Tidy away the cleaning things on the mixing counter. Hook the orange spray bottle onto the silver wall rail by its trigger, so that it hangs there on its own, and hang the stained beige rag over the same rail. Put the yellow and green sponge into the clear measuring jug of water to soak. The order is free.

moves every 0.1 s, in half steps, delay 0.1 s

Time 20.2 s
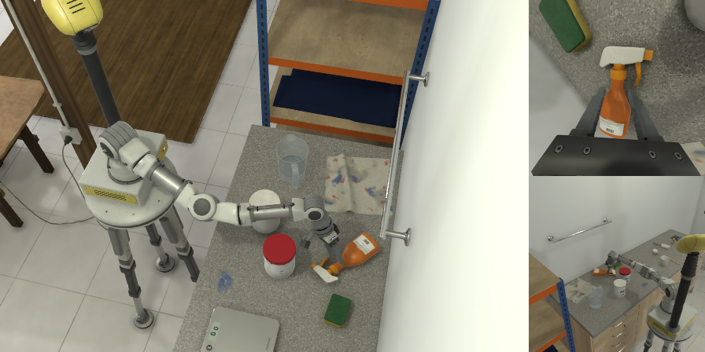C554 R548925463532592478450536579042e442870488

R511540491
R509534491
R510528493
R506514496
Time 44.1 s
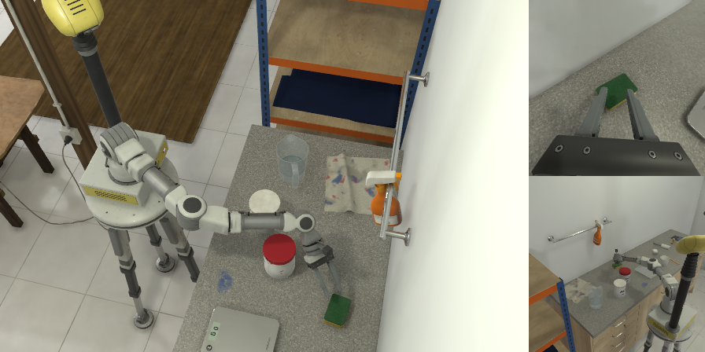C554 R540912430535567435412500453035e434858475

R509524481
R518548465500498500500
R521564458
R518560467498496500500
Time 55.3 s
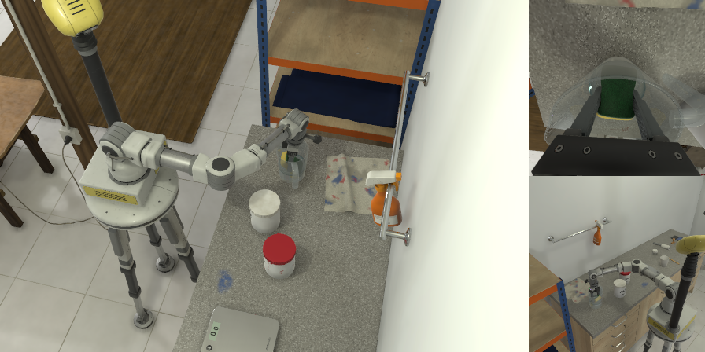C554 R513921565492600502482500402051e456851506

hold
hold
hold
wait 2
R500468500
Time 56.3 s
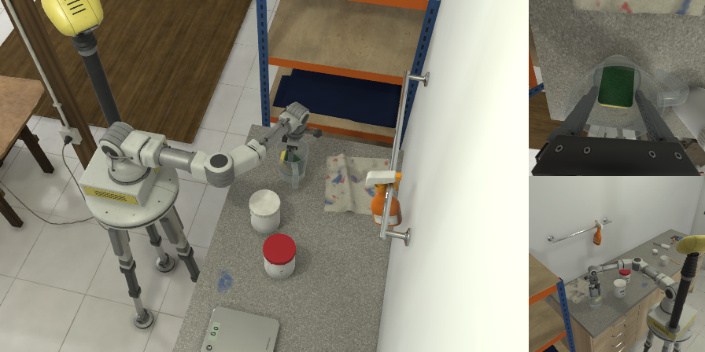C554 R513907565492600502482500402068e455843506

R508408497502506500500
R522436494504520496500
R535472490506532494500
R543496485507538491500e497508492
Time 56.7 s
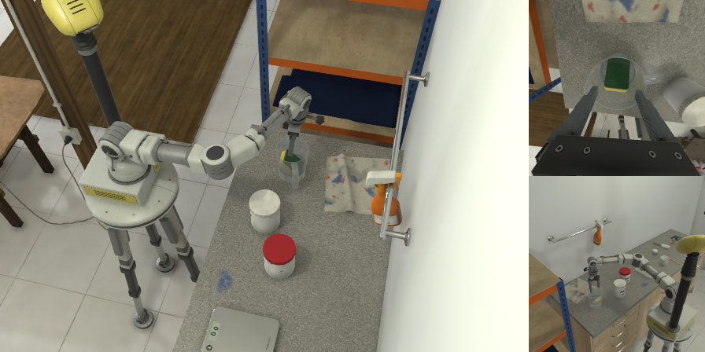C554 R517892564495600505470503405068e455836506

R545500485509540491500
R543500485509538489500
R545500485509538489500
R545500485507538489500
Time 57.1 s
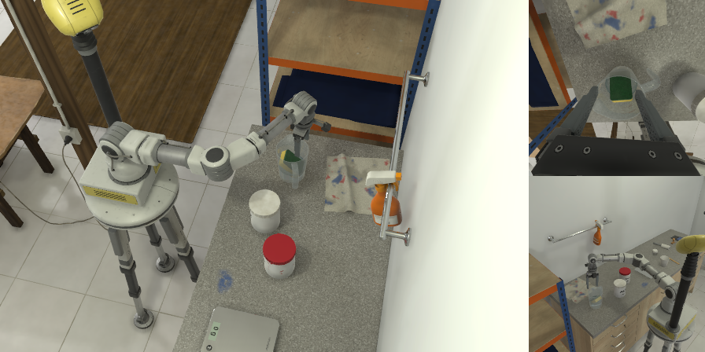C554 R526892561504599512446512417068e454837505

R545500483507540489500
R545498485509540489500
R543498483509540489500
R545502483509540491500
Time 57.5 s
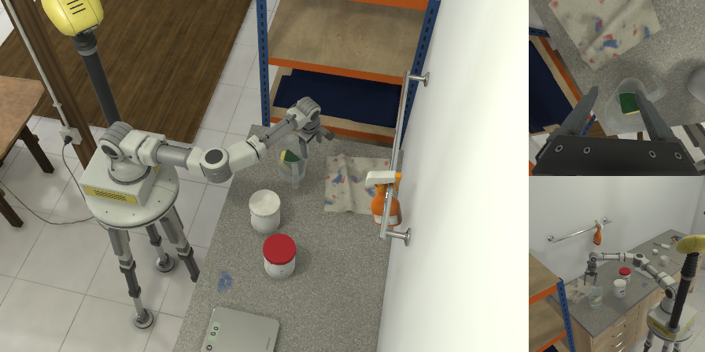C554 R535892558513598515428520434068e454837503

R545508485507538491497e500514500
R545518485507538489497
R543526485507538489500
R545534483509538489500
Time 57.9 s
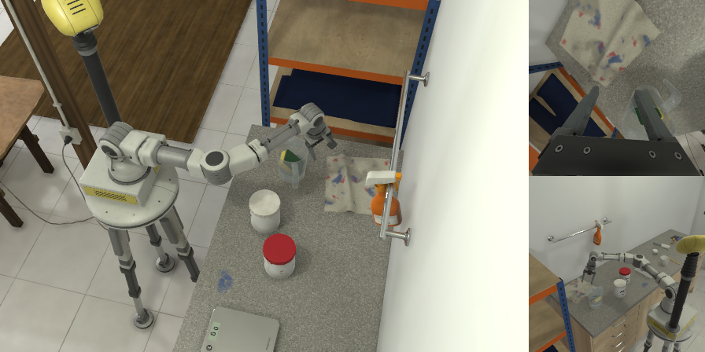C554 R544894555524596515414528458065e454840504

R545540483509538489500
R545546481509538489500
R543544483507538489496
R543542481507538491500
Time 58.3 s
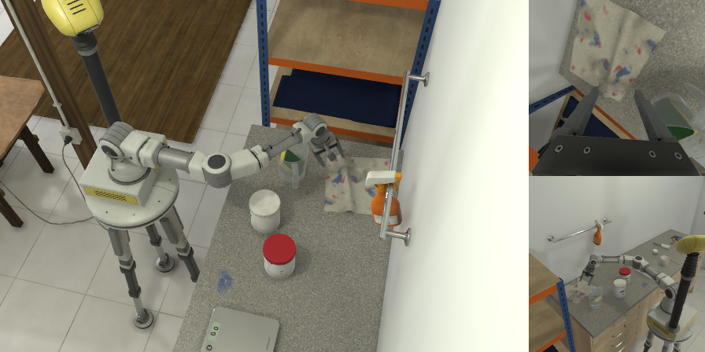C554 R554904550536593513408537488061e455845504

R541540483507536491500
R533534486507530491500
R523524490506520494500
R512512493502512496500
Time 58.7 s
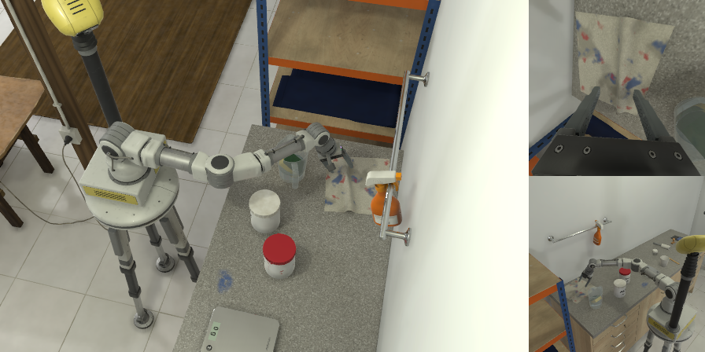C554 R560910548542590510409541508061e456849507

R504504498
hold
hold
R510526501
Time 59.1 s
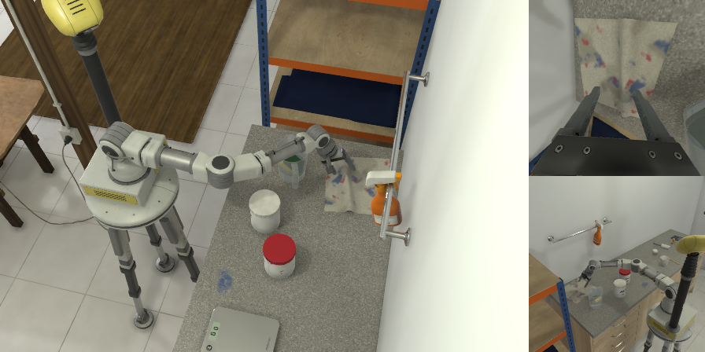C554 R561911547543590508410542511061e456849507

R520552503
R526572506
R524572506
R520560505
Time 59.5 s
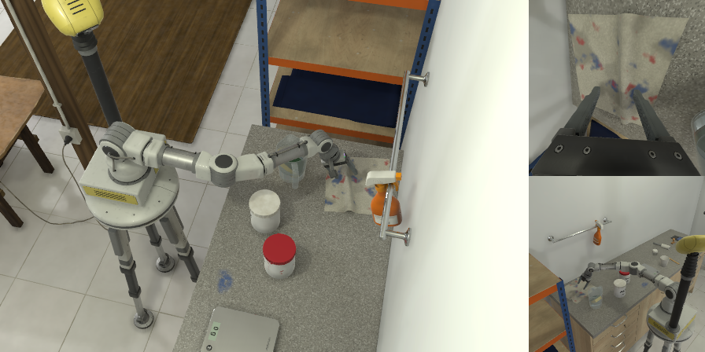C554 R566922548543590509410542511061e459857515

R514546503500500500479
R508528501
R502516500500500500466
R500510500
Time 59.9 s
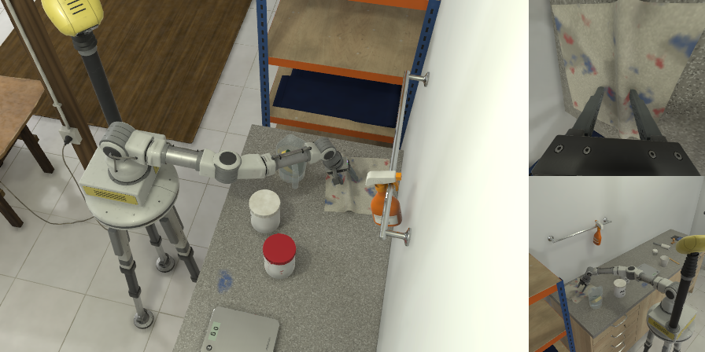C554 R568930549543590509410542511026e460861520

R500508500500500500474
R500510500
R500510500
hold
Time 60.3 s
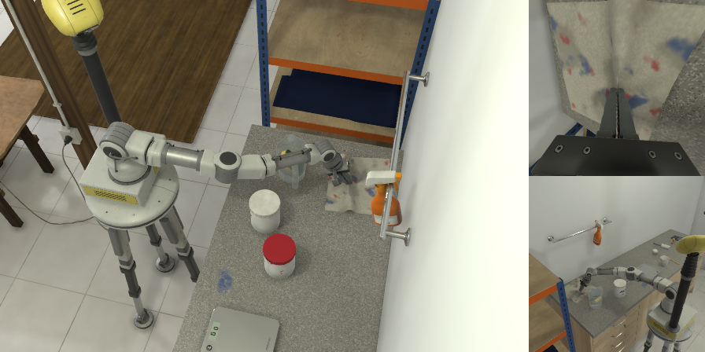C554 R568932549543590509410542511002e459862520

hold
hold
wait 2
R500470500
R500436500
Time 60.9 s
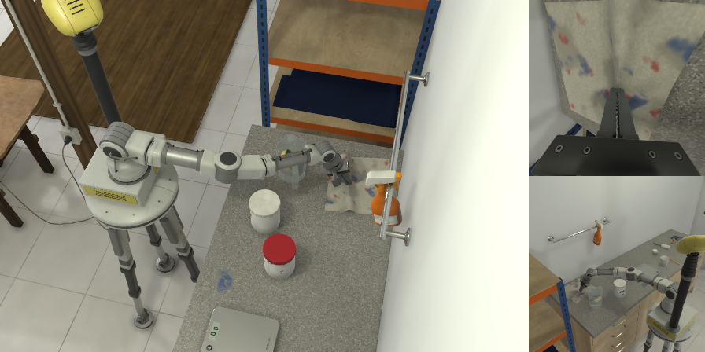C554 R568931549543590509410542511002e459861520

R500404500e499456482
R500394500500500500500
R500386498500500498500
R500382496500500496500
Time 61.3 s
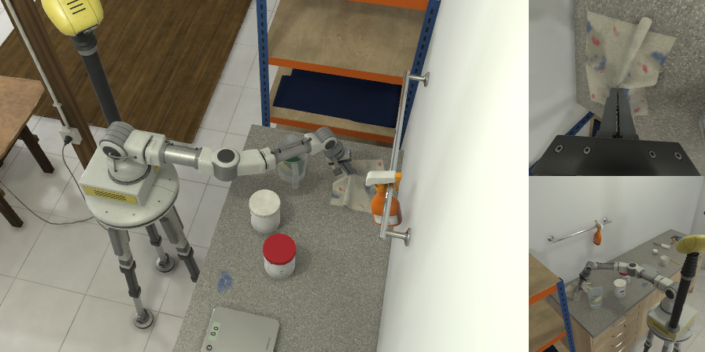C554 R568909548544590509410543511002e459850516

R498384494497500492500
R497382492497502488500
R497384488497502482500
R497382484496502478500e473448454
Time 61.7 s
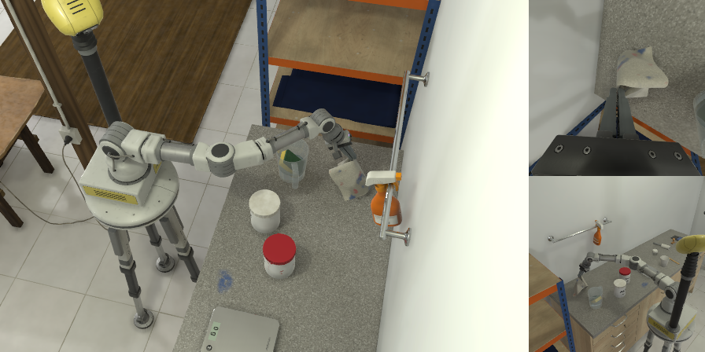C554 R568885547551586506414550511002e456837510

R495384480496502474500e468452448
R494382478496502470500e466452448
R494380476494502468500
R494380478494502466500
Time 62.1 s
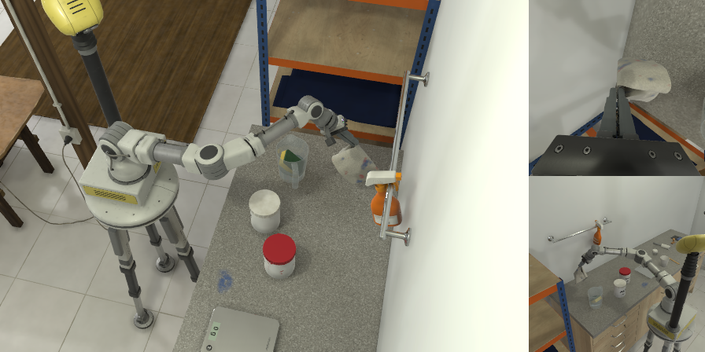C554 R566861543567574503426567510002e450827500

R494380478494502466500
R492380476494504468500
R492380476494504468500e464458474
R493380478494502466500e466464476
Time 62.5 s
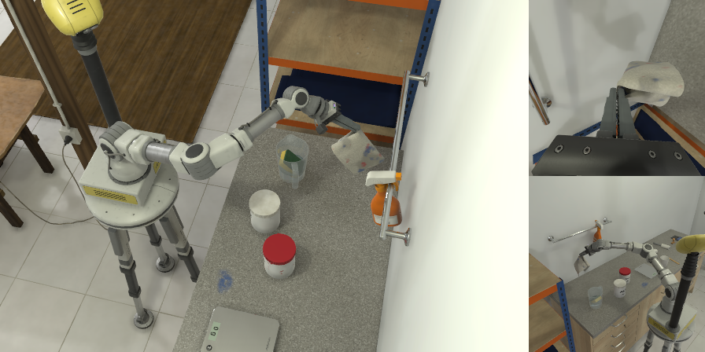C554 R565837538582557498443582508002e442817493

R493380478494502466500e466466478
R490380477494502468500
R490380477494504468500
R490380477494504468500
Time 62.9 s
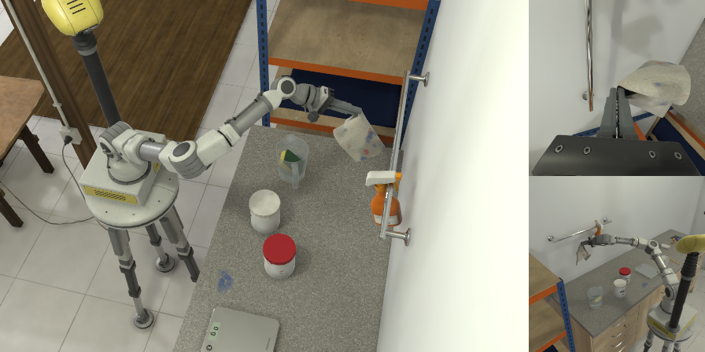C554 R563812533593536495464593505002e435809490

R491380479496502468500
R491378479496502466500
R490376477494502466500e484484495
R491380479494504466500
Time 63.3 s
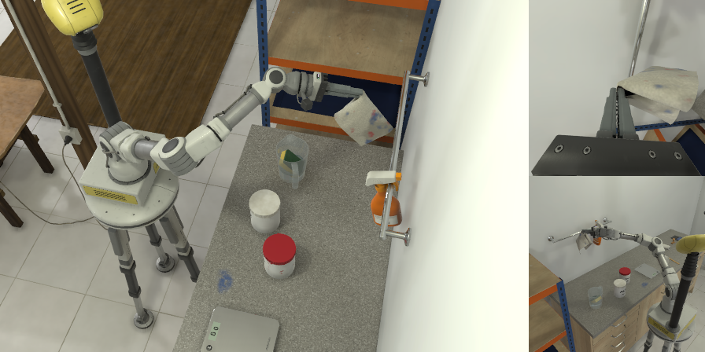C554 R561784528599512492488599502002e431804488

R502384478494504464500
R514384477491502461500
R535402480489502463500e535526518
R549418481490502465500e556546528
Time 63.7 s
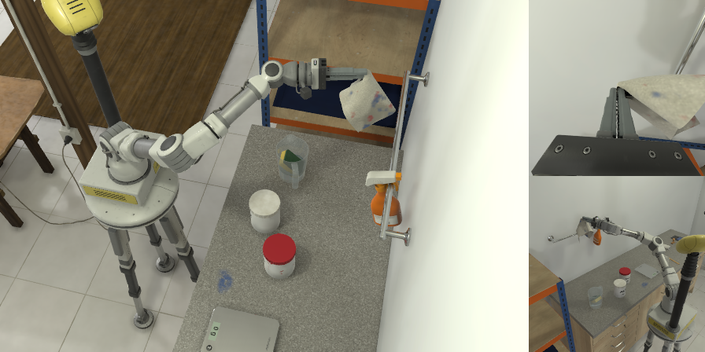C554 R565761524599486490514599496002e433804491

R547442487492502470500e556552530
R535462490494500476500e546544527
R520480493e527530516
hold
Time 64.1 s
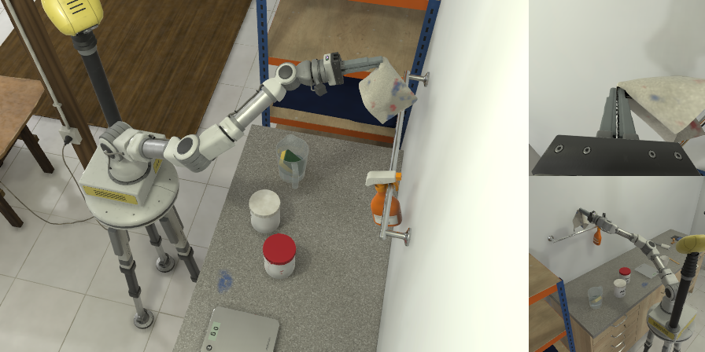C554 R571754522596473491527596493002e441812496

hold
hold
hold
hold
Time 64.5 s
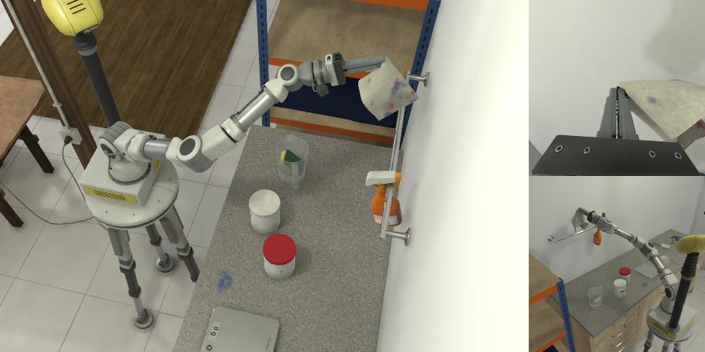C554 R571754522596473491527596493002e442812496

hold
hold
hold
hold
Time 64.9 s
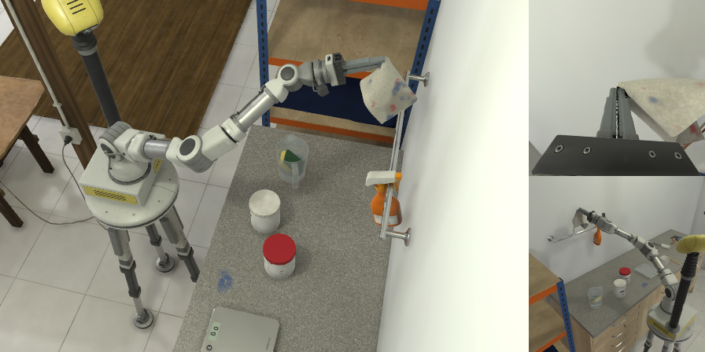C554 R571754522596473491527596493002e442812496

hold
hold
hold
hold
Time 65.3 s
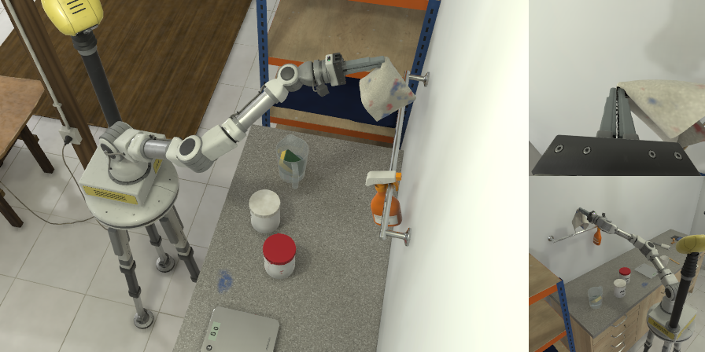C554 R571754522596473491527596493002e442812496

hold
hold
hold
hold
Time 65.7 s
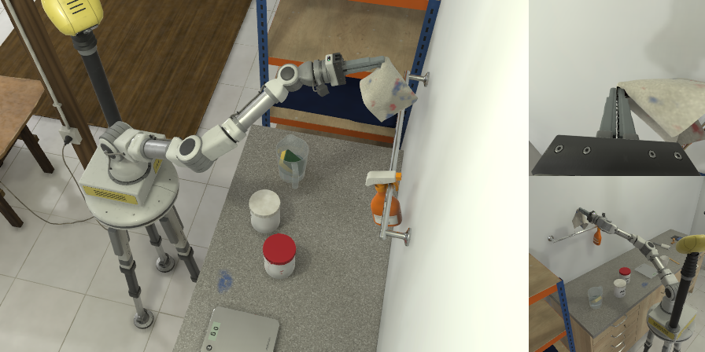C554 R571754522596473491527596493002e442812496

hold
hold
hold
hold
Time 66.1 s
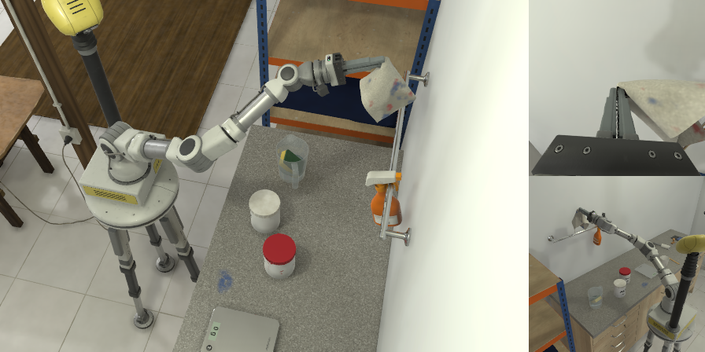C554 R571754522596473491527596493002e442812496

hold
hold
hold
hold
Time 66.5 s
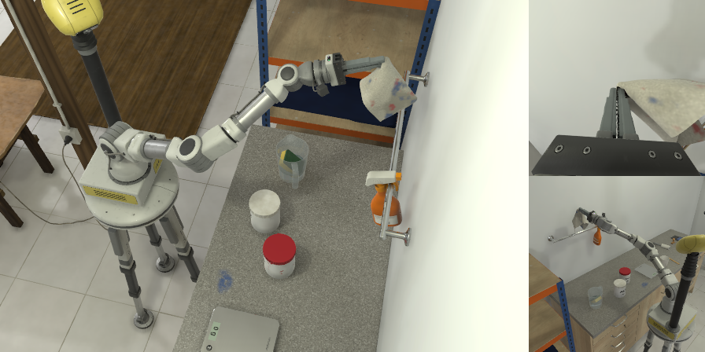C554 R571754522596473491527596493002e442812496

hold
hold
hold
hold
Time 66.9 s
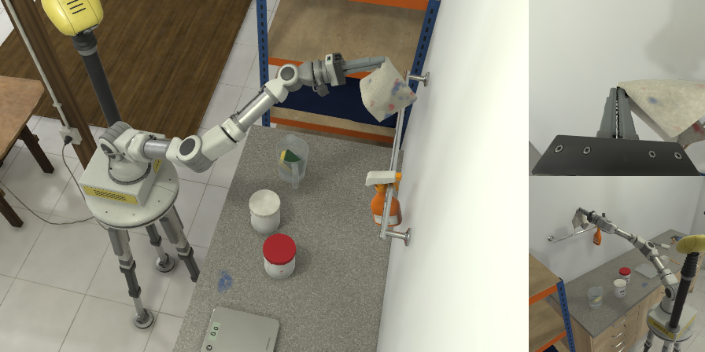C554 R571754522596473491527596493002e442812496

hold
hold
hold
hold
hold
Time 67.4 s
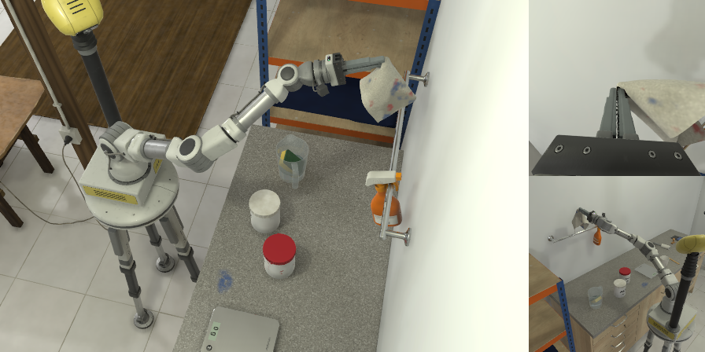C554 R571754522596473491527596493002e442812496

hold
hold
hold
hold
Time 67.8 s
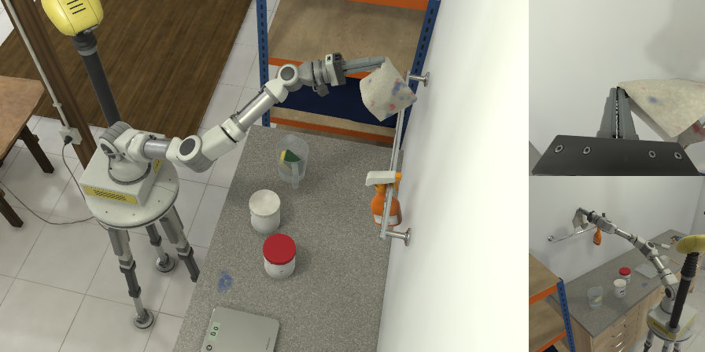C554 R571754522596473491527596493002e442812496

R530508492500500498500
R559516484500502496500
R583526478
R587532476
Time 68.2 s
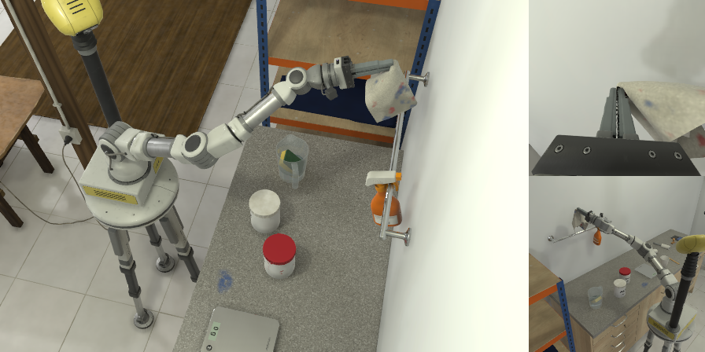C554 R583758519595471490528596492002e447815504

R581554476500500504500
R571584481503500512500
R551602486505500518500
R533612490508500526500
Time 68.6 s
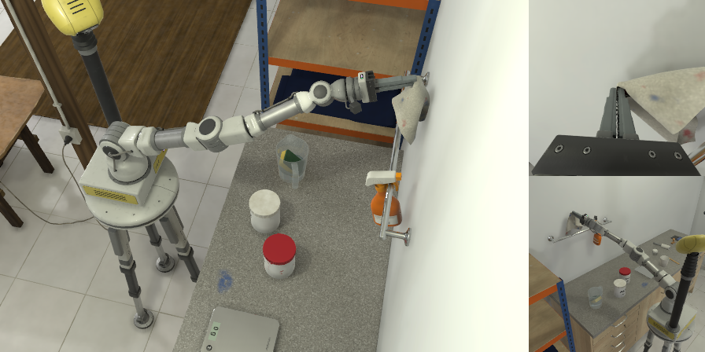C554 R596775515598480490519598495002e454818519

R516620495508498532500
R500622498510498535500
R474602506511500537500
R447576516511500539500
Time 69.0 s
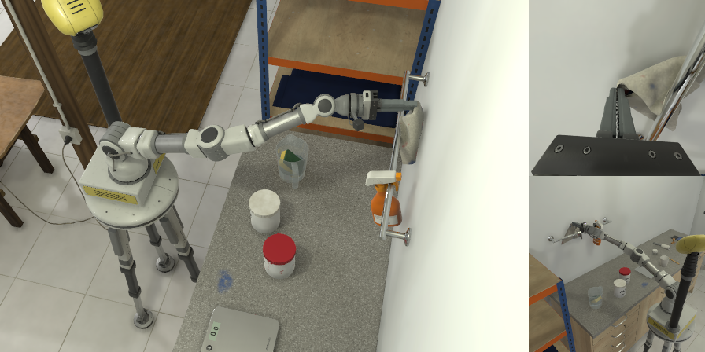C554 R596796515599502490499600501002e453822509

R429552521511500539500
R427544521511500537500
R447550518508500536500
R473558510508500532500
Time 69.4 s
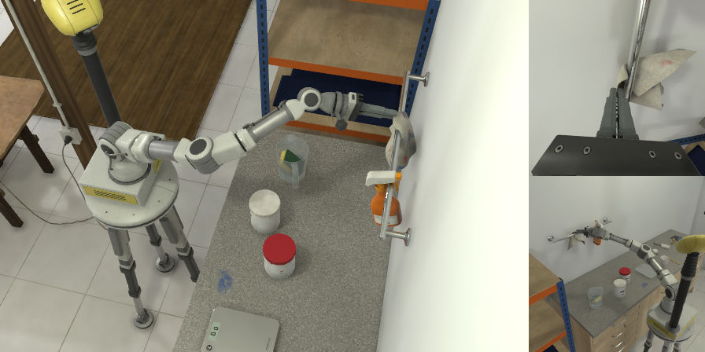C554 R583806519596527490474596507002e446818499

R494564502508502530500
R504570500508502528500
R506564500506502524500
R506556498505500518500
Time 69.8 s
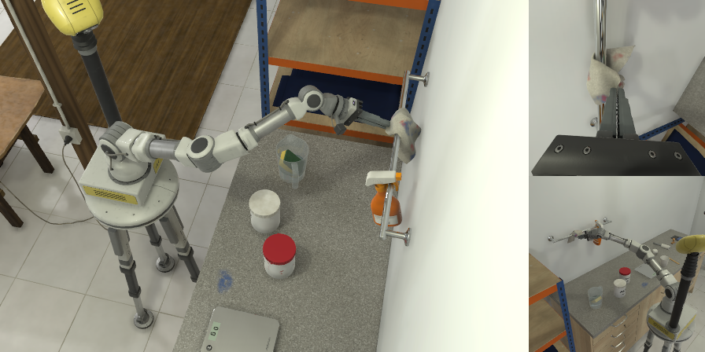C554 R583821519588546491455588513002e449820502

R504536498503500512500
hold
hold
hold
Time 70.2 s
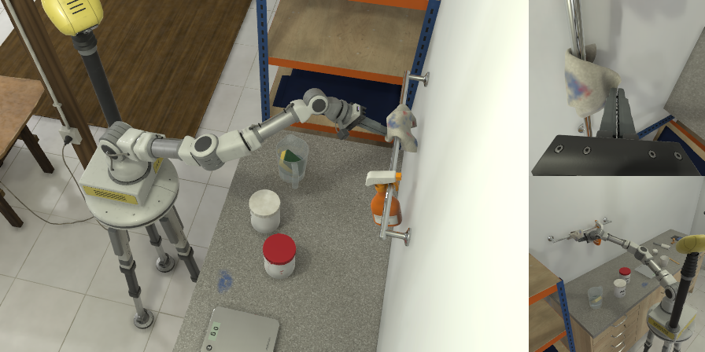C554 R583824519586550492451586513002e450821504

hold
hold
hold
hold
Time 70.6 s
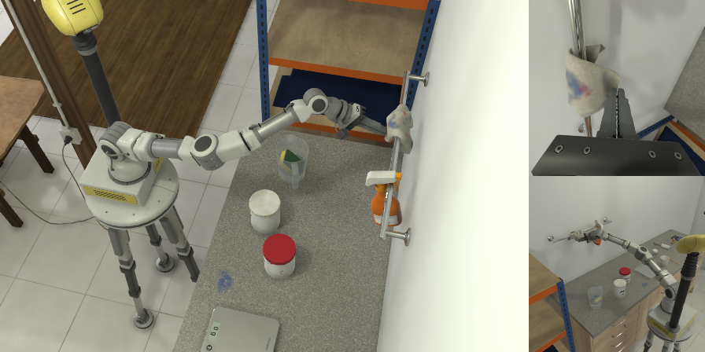C554 R583824519586550492452586513002e450821504

hold
hold
hold
hold
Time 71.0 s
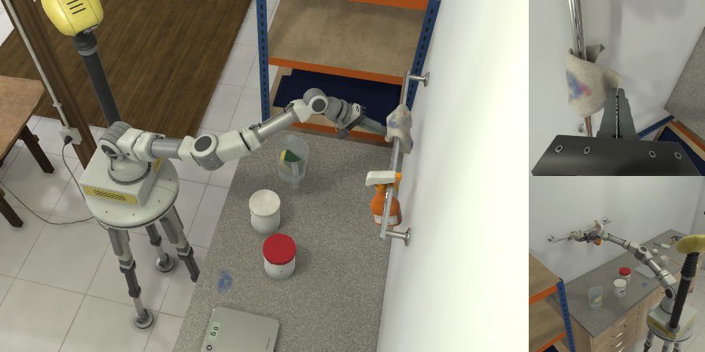C554 R583824519586550492452586513002e450821504

hold
R500500500500500500528
hold
hold
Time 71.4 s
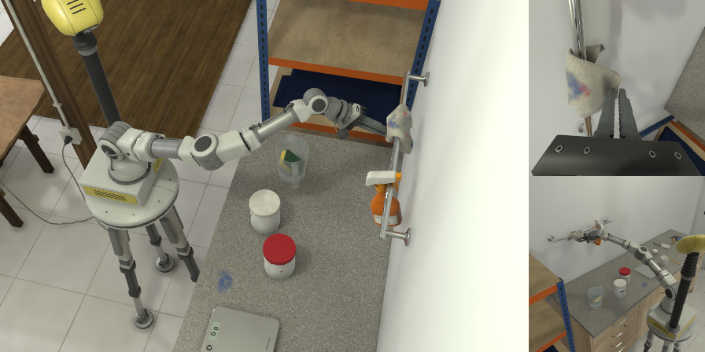C554 R583824519586550492452587513021e450821504

hold
hold
hold
hold
